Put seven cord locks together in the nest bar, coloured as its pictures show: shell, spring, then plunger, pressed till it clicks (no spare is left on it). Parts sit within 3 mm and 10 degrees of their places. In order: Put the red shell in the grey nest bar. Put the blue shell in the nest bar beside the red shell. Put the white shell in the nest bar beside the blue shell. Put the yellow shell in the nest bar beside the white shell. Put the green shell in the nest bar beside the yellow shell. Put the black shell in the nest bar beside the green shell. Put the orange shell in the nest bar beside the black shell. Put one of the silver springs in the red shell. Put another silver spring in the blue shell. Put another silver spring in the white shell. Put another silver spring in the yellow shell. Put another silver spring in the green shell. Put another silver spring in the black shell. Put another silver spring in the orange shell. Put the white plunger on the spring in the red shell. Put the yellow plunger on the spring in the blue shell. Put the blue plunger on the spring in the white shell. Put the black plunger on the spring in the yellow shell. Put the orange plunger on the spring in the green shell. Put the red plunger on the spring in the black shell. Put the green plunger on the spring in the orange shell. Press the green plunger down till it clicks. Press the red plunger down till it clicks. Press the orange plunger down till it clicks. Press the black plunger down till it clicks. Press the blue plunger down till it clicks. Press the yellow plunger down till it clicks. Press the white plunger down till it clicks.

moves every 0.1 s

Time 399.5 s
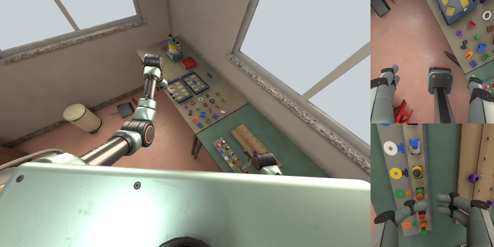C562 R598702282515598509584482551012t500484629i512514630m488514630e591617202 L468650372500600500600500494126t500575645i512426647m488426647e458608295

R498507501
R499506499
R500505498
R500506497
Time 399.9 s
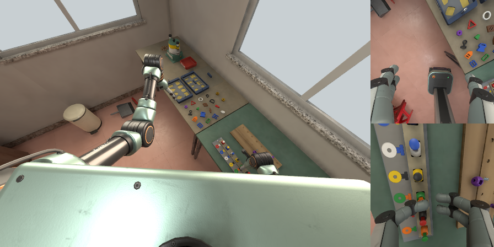C562 R597704283515598509584482552011t500486629i512514630m488514630e588619203 L468650372500600500600500494126t500575645i512426647m488426647e458608295

R500507497
R501509496
R502510496t500496504
R502510496t500495505
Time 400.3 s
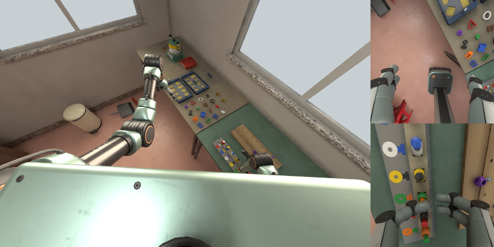C562 R598705283515598509584483552008t500488625i512514630m488514630e589619203 L468650372500600500600500494126t500575645i512426647m488426647e458608296

Rt500494507
Rt500493508
Rt500492509
Rt500491510
Rt500490510
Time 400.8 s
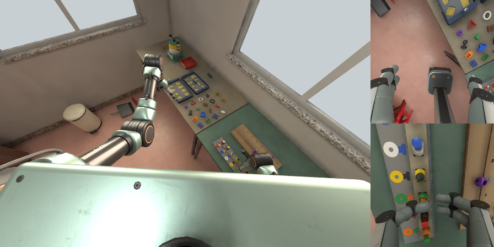C562 R597705283514599509584483552008t500489625i512514630m488514630e589619203 L468650373500600500600500494126t500575645i512426647m488426647e458608296

Rt500489511
R504509497t500488511
R504507498t500487511
R504505498t500486511
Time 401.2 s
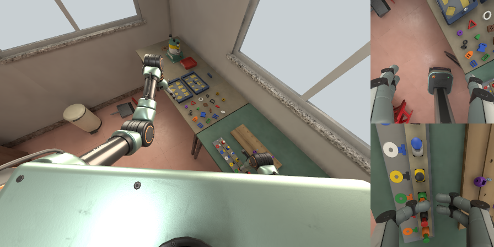C562 R598705283514599509584483552009t500488627i512514630m488514630e590619204 L468650373500600500600500494126t500575645i512426647m488426647e458608296

R503504499t500486511
R503503499t500486510
R502503499
R501503499
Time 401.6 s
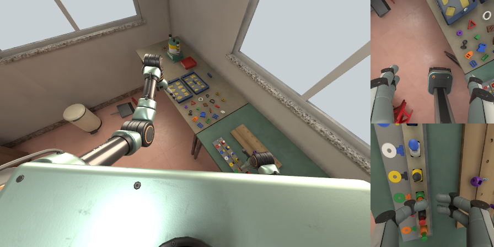C562 R598704283514599509584483552012t500484631i512514630m488514630e590618203 L468650373500600500600500494126t500575645i512426647m488426647e458608296

R501503498
R500503498
R500503498
R499502498t500492505
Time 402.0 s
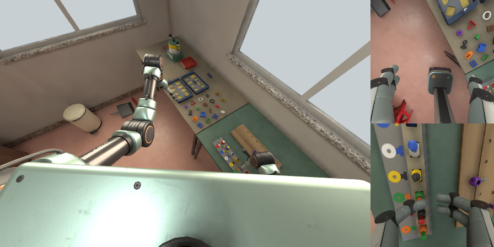C562 R598703283515598509584483552014t500482633i512514630m488514630e590618203 L468650372500600500600500494126t500575645i512426647m488426647e458608295

R499501498t500493504
R499501498t500494503
R499500498t500495502
R499499498t500496501
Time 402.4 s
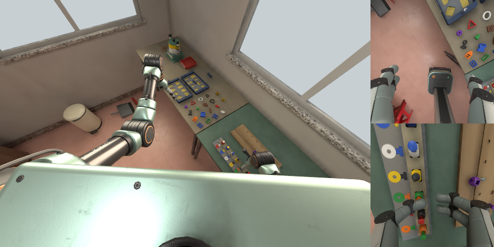C562 R598703283515598509584483552015t500481633i512514630m488514630e590618203 L468650372500600500600500494126t500575645i512426647m488426647e458608295

R499497497t500497500
R498495500t500500499
R495494506t500504497
R490495514t500506496
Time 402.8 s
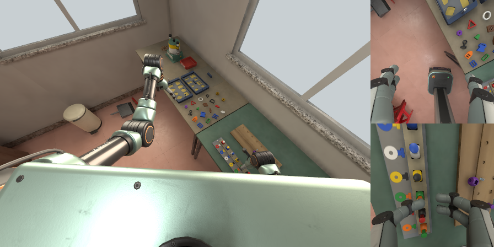C562 R597701284515598509584482552017t500479633i512514630m488514630e589618203 L468650372500600500600500494126t500575645i512426647m488426647e458608295

R484497522
R484501522t500504498
R488504516t500502499
R494507507
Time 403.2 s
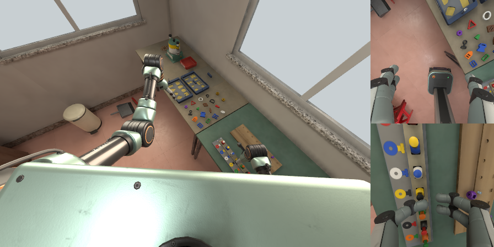C562 R592702292515598509584482552012t500485630i512514630m488514630e581624210 L468650372500600500600500494126t500575645i512426647m488426647e458608295

R498506501
R500506498
R500505497
R499506497
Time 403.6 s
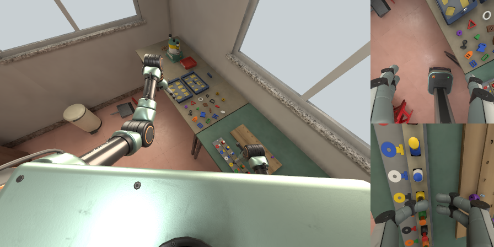C562 R591704293515598509584482552011t500486629i512514630m488514630e580625211 L468650372500600500600500494126t500575645i512426647m488426647e458608295

R499508497
R500509497
R501510496t500496504
R502511496t500495505
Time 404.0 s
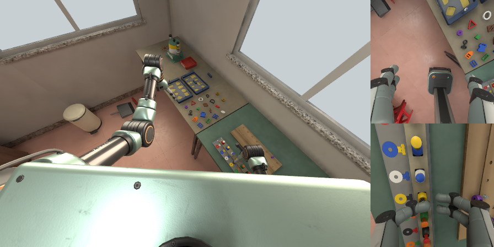C562 R591705293515598509584483552008t500488625i512514630m488514630e580625211 L468650372500600500600500494126t500575645i512426647m488426647e458608296

Rt500494507
Rt500492508
Rt500491509
Rt500490510
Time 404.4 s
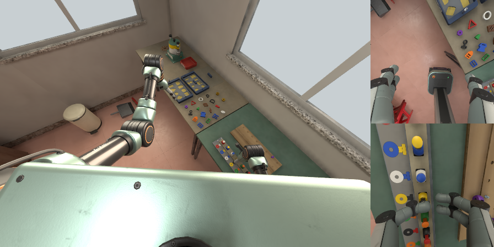C562 R591705293514599509584483552007t500489624i512514630m488514630e580625212 L468650373500600500600500494126t500575645i512426647m488426647e459608296

Rt500489511
Rt500488511
R503509497t500487512
R504507498t500487512
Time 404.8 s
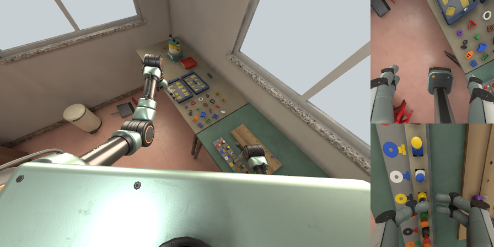C562 R591705293514599509584483552008t500488626i512514630m488514630e581625212 L468650373500600500600500494126t500575645i512426647m488426647e458608296

R504505498t500486512
R503504498t500486511
R502504498t500486510
R502503498
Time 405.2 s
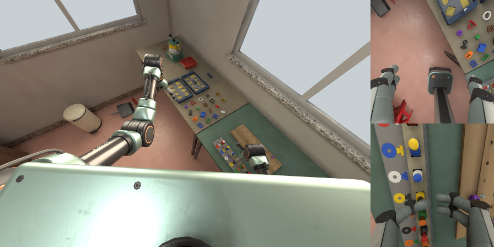C562 R592704293515599509584483552012t500484631i512514630m488514630e581625212 L468650373500600500600500494126t500575645i512426647m488426647e458608296

R501503498
R500503498
R500503498t500490506
R500503498t500491505
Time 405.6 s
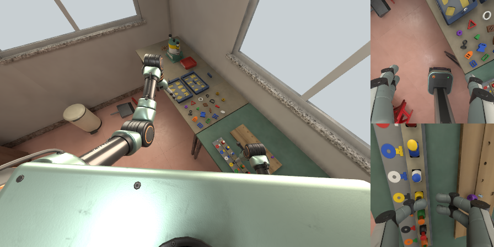C562 R592703294515598509584483552015t500482633i512514630m488514630e581625212 L468650372500600500600500494126t500575645i512426647m488426647e458608295

R499503498t500492504
R499502497t500493503
R499501497t500494502
R499500497t500495501
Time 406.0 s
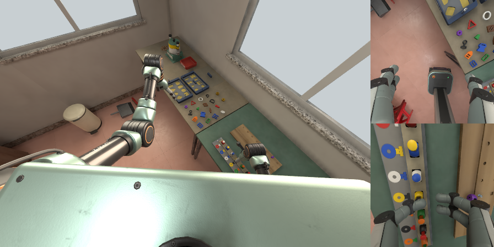C562 R592703293515598509584483552016t500480633i512514630m488514630e581624211 L468650372500600500600500494126t500575645i512426647m488426647e458608295

R499499498t500497501
R499497498t500499500
R498495501t500501499
R496493505t500504497
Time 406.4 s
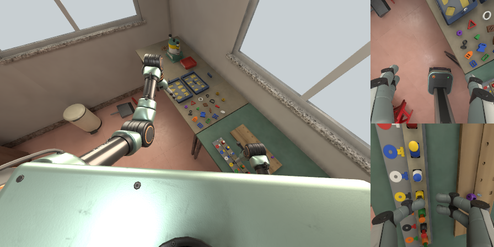C562 R591701294515598509584482552018t500479633i512514630m488514630e581624211 L468650372500600500600500494126t500575645i512426647m488426647e458608295

R490494513t500506496
R485498521
R484502523
R488505515
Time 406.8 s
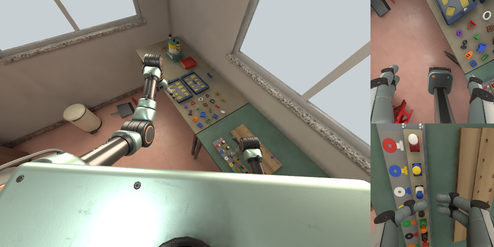C562 R586701302515598509584482551012t500484630i512514630m488514630e574628217 L468650372500600500600500494126t500575645i512426647m488426647e458608295

R494506506
R498506501
R500505499
R500505498
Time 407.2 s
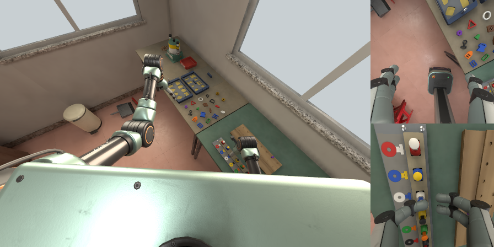C562 R585704303515598509584482551011t500485629i512514630m488514630e572629220 L468650372500600500600500494126t500575645i512426647m488426647e458608295

R499505498
R499506497
R500507497t500499502
R501508496t500498503
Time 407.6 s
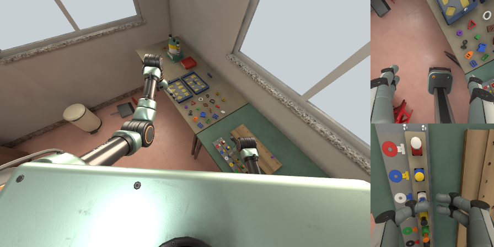C562 R585705303515598509584483551009t500487626i512514630m488514630e572629220 L468650372500600500600500494126t500575645i512426647m488426647e458608295

R502509496t500497504
R502510496t500496505
R502511496t500495506
Rt500493508
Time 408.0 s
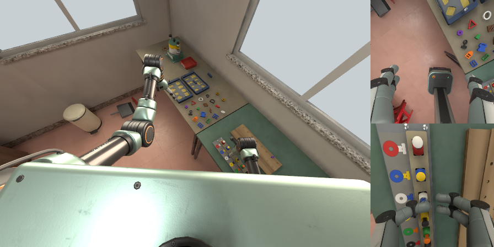C562 R585705303514599509584483551007t500489625i512514630m488514630e572629221 L468650373500600500600500494126t500575645i512426647m488426647e459608296

Rt500492509
Rt500491510
Rt500490510
Rt500489511
Rt500488511
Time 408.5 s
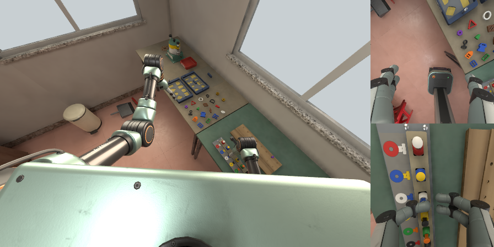C562 R585705303514599509584483552008t500489626i512514630m488514630e573629221 L468650373500600500600500494126t500575645i512426647m488426647e459608296

R503509497t500487512
R504508497t500486512
R504506498t500485512
R503505499t500485511
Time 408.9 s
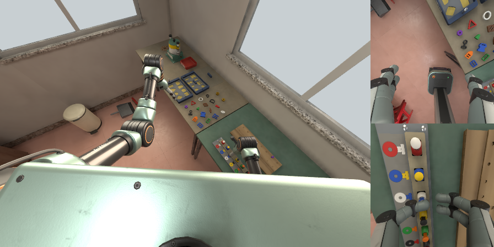C562 R585704303514599509584483552010t500486629i512514630m488514630e573629221 L468650373500600500600500494126t500575645i512426647m488426647e458608296

R503504499
R502504499t500486509
R501504499
R501504499
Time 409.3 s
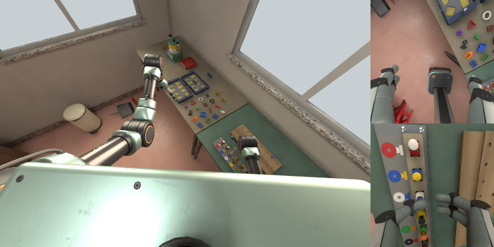C562 R586703304515599509584483552013t500483632i512514630m488514630e573629221 L468650373500600500600500494126t500575645i512426647m488426647e458608296

R501503498t500490506
R500503498
R499503498t500493504
R499502498
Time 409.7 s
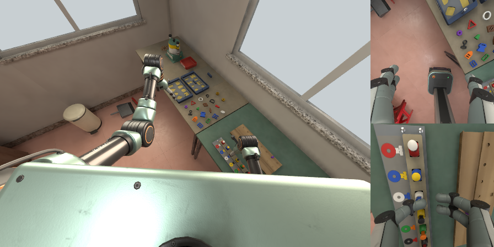C562 R586703304515598509584483552015t500481633i512514630m488514630e573628221 L468650372500600500600500494126t500575645i512426647m488426647e458608295

R499501498t500495502
R500500498t500496502
R500499498t500497501
R500497498t500499500
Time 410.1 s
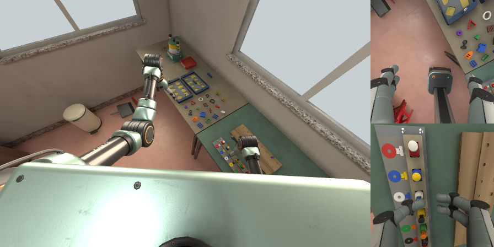C562 R586702303515598509584483552018t500479634i512514630m488514630e573628220 L468650372500600500600500494126t500575645i512426647m488426647e458608295

R498495500t500501499
R495493505t500504497
R490494513t500506496
R484497523
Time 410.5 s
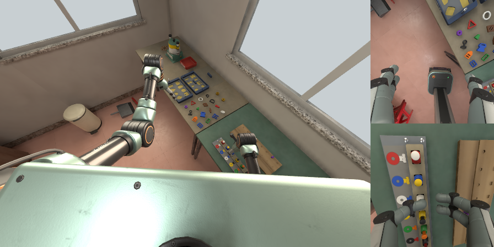C562 R583701306515598509584482552015t500481632i512514630m488514630e570629222 L468650372500600500600500494126t500575645i512426647m488426647e458608295

R484502523
R488505516
R494507506t500501499
R498506501
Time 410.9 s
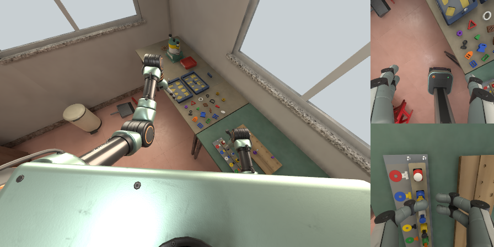C562 R579702313515598509584482552012t500484630i512514630m488514630e565630229 L468650372500600500600500494126t500575645i512426647m488426647e458608294

R500505499
R500505498
R499505498
R499506497
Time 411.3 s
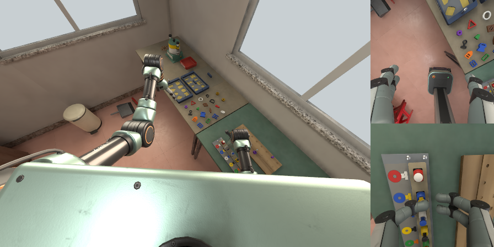C562 R579704313515598509584482551010t500487627i512514630m488514630e565630230 L468650372500600500600500494126t500575645i512426647m488426647e458608295

R500507497t500498502
R501508496t500497503
R501510496t500496505
R501511495t500495506
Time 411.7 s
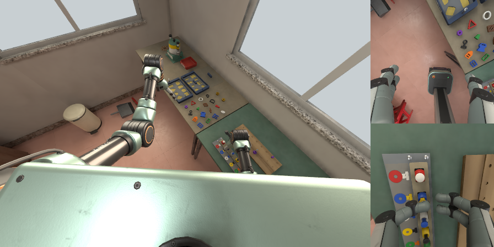C562 R579705313515598510584483551008t500488625i512514630m488514630e565630230 L468650372500600500600500494126t500575645i512426647m488426647e458608296

R501511495t500494507
Rt500493508
Rt500491509
R503511496t500490510
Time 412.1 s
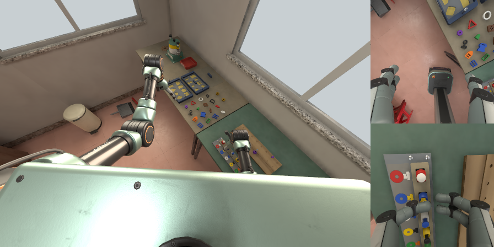C562 R579705313514599510584483551007t500490625i512514630m488514630e566630231 L468650373500600500600500494126t500575645i512426647m488426647e459608296

Rt500488510
Rt500487511
Rt500486511
R503510496t500485512
R503508497t500485512
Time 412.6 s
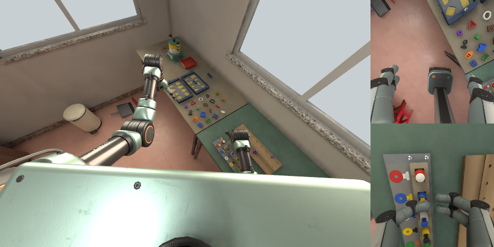C562 R579705314514599510584483552008t500488627i512514630m488514630e566630231 L468650373500600500600500494126t500575645i512426647m488426647e458608296

R503506498t500484512
R503505498t500484511
R502504498t500484510
R501504498
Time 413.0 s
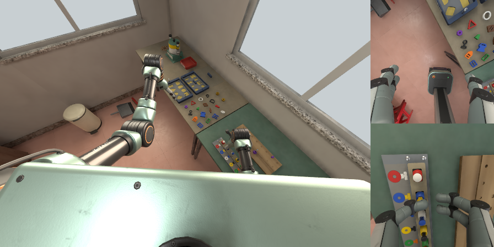C562 R579704314515598509584483552012t500484631i512514630m488514630e566630231 L468650372500600500600500494126t500575645i512426647m488426647e458608296

R501504498
R500504498
R500503498t500489506
R499503498t500490506
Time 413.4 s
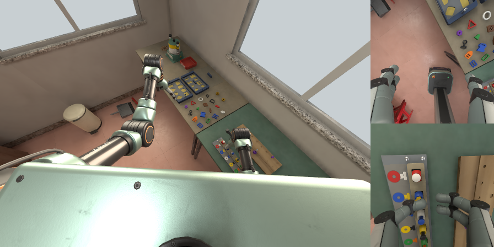C562 R580703314515598509584483552016t500481633i512514630m488514630e566630231 L468650372500600500600500494126t500575645i512426647m488426647e458608295

R499503498t500492505
R499502498t500493504
R499501497t500494503
R499501497t500496502
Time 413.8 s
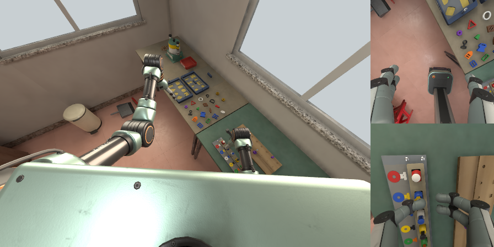C562 R579703314515598509584483552017t500480634i512514630m488514630e566630230 L468650372500600500600500494126t500575645i512426647m488426647e458608295

R499500497t500497501
R499499498t500499500
R499498498
R500496498t500502498
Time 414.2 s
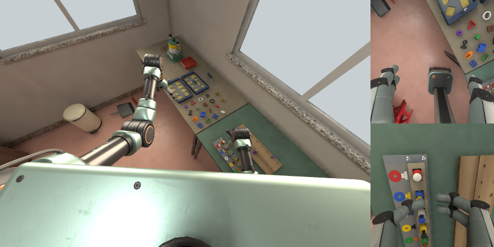C562 R579702313515598509584483552018t500479634i512514630m488514630e565630230 L468650372500600500600500494126t500575645i512426647m488426647e458608295

R498494501t500505497
R495494506t500505496
R490496514t500504497
R485498522
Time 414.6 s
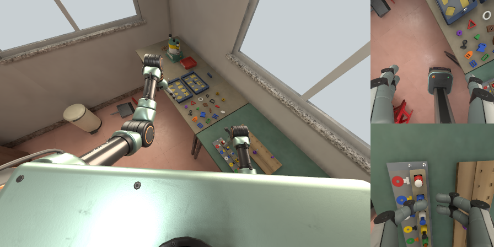C562 R577701318515598509584482551013t500484630i512514630m488514630e563631232 L468650372500600500600500494126t500575645i512426647m488426647e458608295

R485501522
R489505515t500501500
R495507506
R498506501
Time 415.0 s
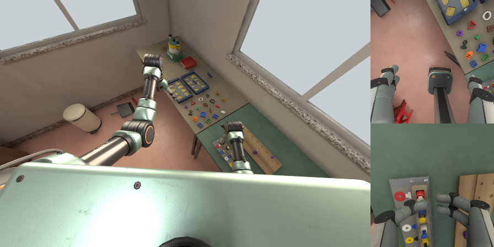C562 R573702323515598509584482552012t500485630i512514630m488514630e559630239 L468650372500600500600500494126t500575645i512426647m488426647e458608294

R500505498
R500505498
R500505497
R499506496
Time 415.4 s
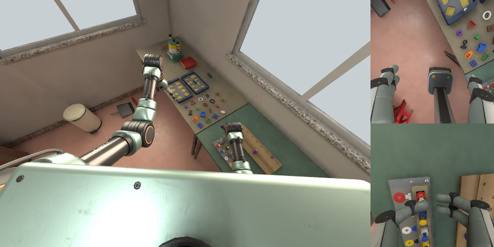C562 R573704323515598509584482551010t500487628i512514630m488514630e559630240 L468650372500600500600500494126t500575645i512426647m488426647e458608295

R500508496t500498502
R501509496t500497503
R502510495t500496504
R502511495t500495505
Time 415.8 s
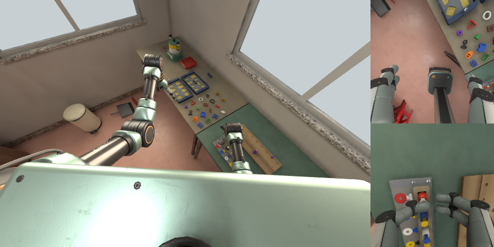C562 R573705323514598510584483551008t500489625i512514630m488514630e560630240 L468650372500600500600500494126t500575645i512426647m488426647e458608296

R502512494t500494506
Rt500493508
R503511495t500491509
Rt500490510
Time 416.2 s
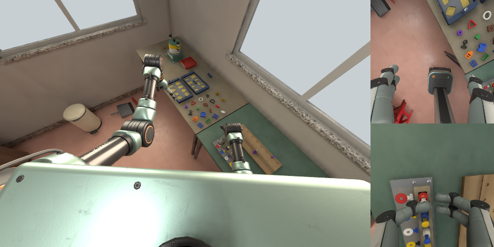C562 R572705323514599510584483551007t500489625i512514630m488514630e560631240 L468650373500600500600500494126t500575645i512426647m488426647e459608296

Rt500489510
Rt500488511
Rt500487511
R503511495t500486512
R503508496t500486512
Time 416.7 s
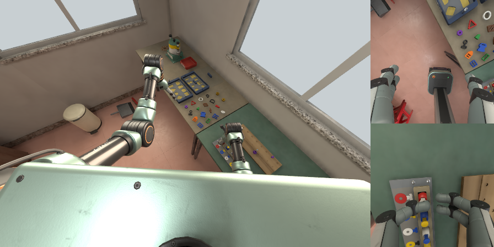C562 R573705324514599510584483551008t500488626i512514630m488514630e560630241 L468650373500600500600500494126t500575645i512426647m488426647e458608296

R504506497t500485512
R503505498t500485511
R503505498t500485510
R502504498
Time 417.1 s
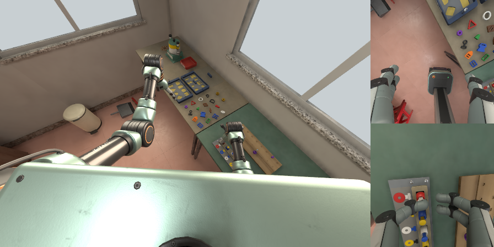C562 R573704324514599509584483551011t500485630i512514630m488514630e560630241 L468650372500600500600500494126t500575645i512426647m488426647e458608296

R501504498
R501504498
R500504497t500490505
R500503497
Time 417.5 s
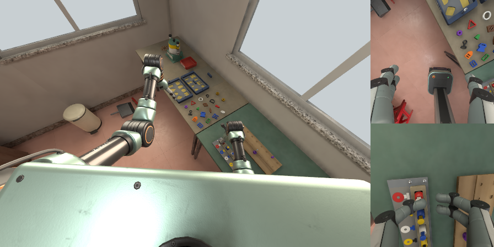C562 R574703324515598509584483551015t500481633i512514630m488514630e560630241 L468650372500600500600500494126t500575645i512426647m488426647e458608295

R499503497t500493504
R499502497t500494503
R499501497t500496502
R499501497t500497501
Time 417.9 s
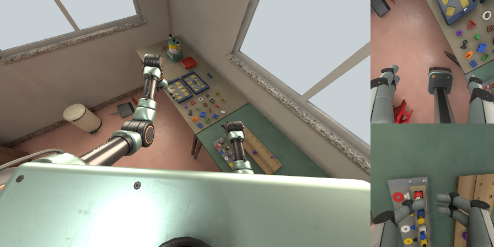C562 R573703324515598509584482551017t500480634i512514630m488514630e560630240 L468650372500600500600500494126t500575645i512426647m488426647e458608295

R499500497t500498500
R499499498t500499500
R500497498t500501499
R500495499t500503499
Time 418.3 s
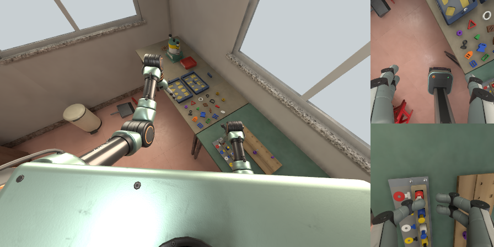C562 R573703323515598509584483551017t500479633i512514630m488514630e560630240 L468650372500600500600500494126t500575645i512426647m488426647e458608295

R500491499t500505497
R500487499t500505497
R500488499
R499493499
